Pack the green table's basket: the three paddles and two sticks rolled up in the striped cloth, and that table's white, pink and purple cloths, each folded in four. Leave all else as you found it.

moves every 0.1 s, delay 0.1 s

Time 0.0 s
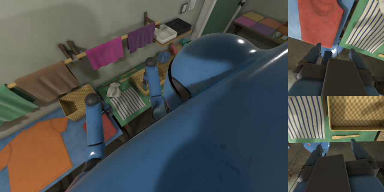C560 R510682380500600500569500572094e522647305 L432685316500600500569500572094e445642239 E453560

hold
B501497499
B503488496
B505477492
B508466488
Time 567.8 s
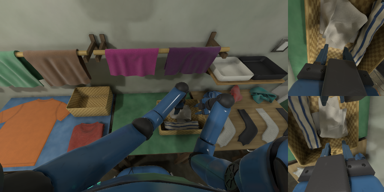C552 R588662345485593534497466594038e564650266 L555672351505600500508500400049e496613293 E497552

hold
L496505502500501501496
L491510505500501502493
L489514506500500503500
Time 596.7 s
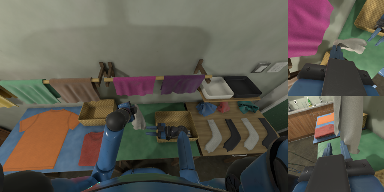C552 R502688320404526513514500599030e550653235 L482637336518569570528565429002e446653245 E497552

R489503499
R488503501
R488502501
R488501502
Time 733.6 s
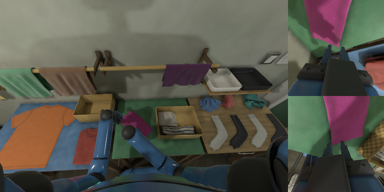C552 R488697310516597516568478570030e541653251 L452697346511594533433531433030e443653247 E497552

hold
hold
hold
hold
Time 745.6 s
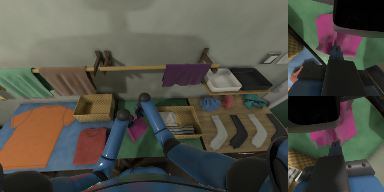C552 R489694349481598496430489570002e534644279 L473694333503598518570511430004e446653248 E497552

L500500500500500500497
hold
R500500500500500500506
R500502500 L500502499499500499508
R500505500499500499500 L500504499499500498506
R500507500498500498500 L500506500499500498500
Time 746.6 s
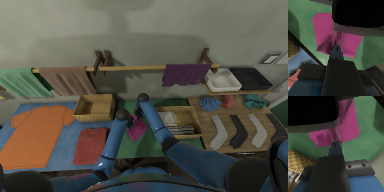C552 R489698349485599492429495570002e532643281 L473697333507599515571506430003e446653248 E497552

R500508500498500498500 L500507500498500498500
R500506499499500498500 L500505500498500498500
R500505499499500498500 L500504500
hold
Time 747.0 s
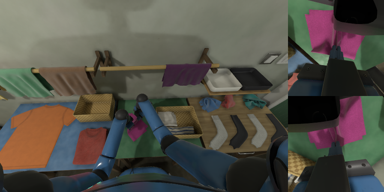C552 R489701349488599490429499570002e531642283 L473701333511599512571501430003e446653249 E497552

hold
hold
R501500500500500500538
hold
hold
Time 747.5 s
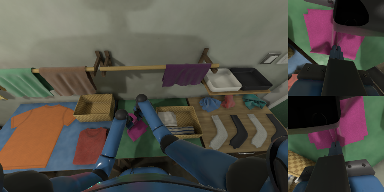C552 R489702349489599489429500570002e531642284 L473701333511599511571500429003e446653249 E497552

hold
hold
hold
hold
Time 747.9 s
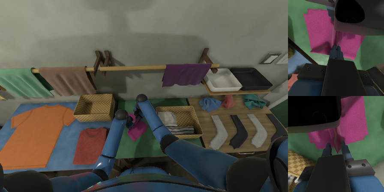C552 R489702349489599489429500570040e531642284 L473701333511599511571500430003e446653249 E497552

hold
hold
hold
L500500500500500500510
R500499500 L500500500500500500506
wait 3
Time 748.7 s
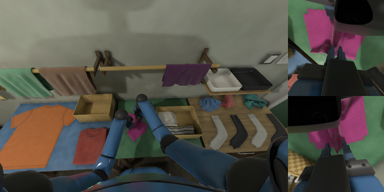C552 R489702349489599489429500570040e531642284 L473701333511599511571500429013e446653249 E497552

hold
R500499500 L500499499500500500513
hold
R500498500 L501499500500500500521
R500498500
R500495500 L500495500500500500524
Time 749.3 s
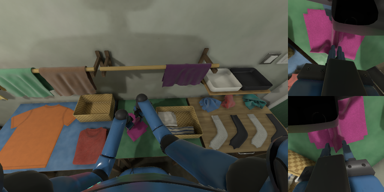C552 R489702349489599489429500570040e531642284 L473701333511599511571500430017e446653249 E497552

R500489500 L500489500
R500486499500500500505 L500485500
R500485499 L500484499
R500488499500501500507 L499487500500501500504
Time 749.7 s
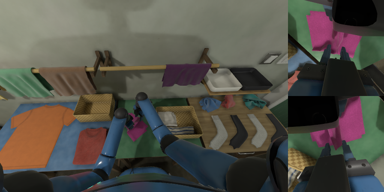C552 R489698349489599489429500571040e531642284 L473697333511599512571500430033e446653250 E497552

R500494499500502500500 L499494501500502500500
R501498498501504500500 L498498502500504500503
R502499497501506499500 L497499502500506501500
R503498496501508499503 L496499503500508502500
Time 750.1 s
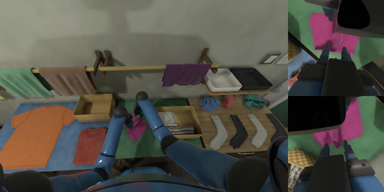C552 R489694348489599491433499574047e531642283 L472693333511599511568501426040e446653251 E497552

R503498495502510499500 L494499504500510502500
R503499494503512499500 L494499505501512501505
R504500493503514499500 L494499505501514502500
R504499492502515499504 L493499505501515502500
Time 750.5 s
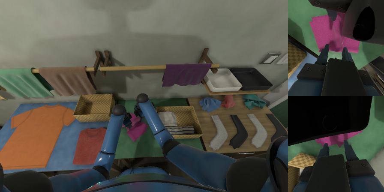C552 R491694346489599496446498584050e533645278 L470693335511599510554503416045e446653253 E497552

R504499492502515500500 L493500506501515502500
R504499492502516500500 L494500507501516502505
R503499492502517500500 L494499507501517502500
R503500491502517500504 L494499507500516502500
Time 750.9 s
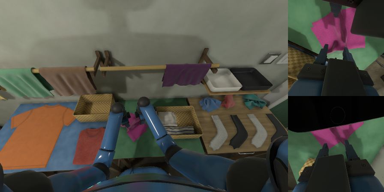C552 R493693342489599502468495595054e535647272 L467693338510599509532505405050e446652256 E497552

R503500492501516500500 L495499506500516503500
R502500492500515500500 L496499506501516502505
R502500492500515500500 L498500506501515502500
R501500492500515500504 L499500506500514502500
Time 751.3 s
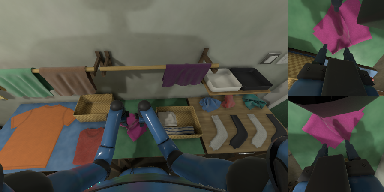C552 R494693339490599506493493600058e537649267 L465693341509599507507507400055e447651259 E497552

R500500492499515500500 L500500506500514502500
R499502492498515500500 L500501507500515502505
R497503491498516499500 L501503507500516502500
R496503490497517499505 L501504507500517503500
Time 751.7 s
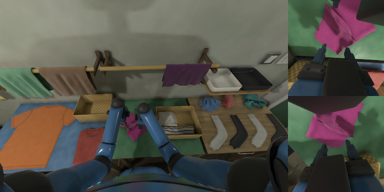C552 R493694335492599507517495598062e538650264 L465693344507600505484506402060e447650263 E497552

R496503490497517499500 L501504507500517503500
R495504491497517499500 L501504507499517503505
R495505491497517499500 L502505507499517503500
R495505491498517498505 L502505506499517502500
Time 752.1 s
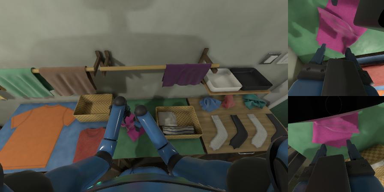C552 R491696331495600504542499591067e538650263 L465695347504600503458504409065e448649268 E497552

R495505491498516498500 L502505506499516502500
R495504491498514499500 L501505506500514502504
R495504492498512499500 L501504506500512502500
R496504494498510499500 L501503505499510501500
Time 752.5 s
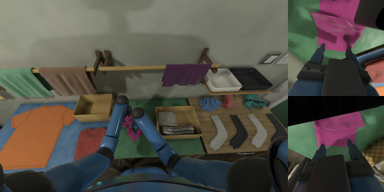C552 R489698327498600502562500578072e537650262 L466698350501600501438501422069e450647271 E497552

R497502495499509499500 L501502503499509501500
R498501497500506499503 L501502502499506501500
hold
R500500499
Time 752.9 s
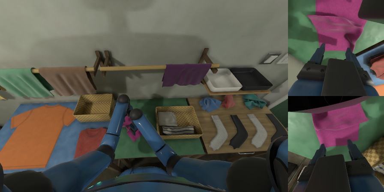C552 R488699325500600501571499571072e536650262 L467699352499600499429499429069e451646274 E497552

hold
hold
hold
hold
R501505499499500500500 L499505499
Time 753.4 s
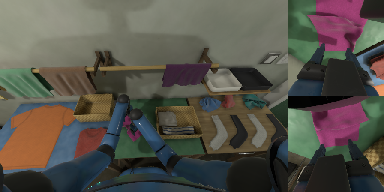C552 R488699325500600501571500571075e536650262 L467699352499600500429499429069e451646274 E497552

R501511498 L498511499
R502515497 L497515499501500500500
R502516497 L496516499
R502514497 L497514499
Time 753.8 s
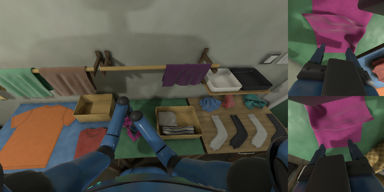C552 R488704324500600500571500571075e537651261 L466704351499600500429500429069e450647273 E497552

R501511498 L498511499
R500506499 L498506499
hold
L500500500500500499500
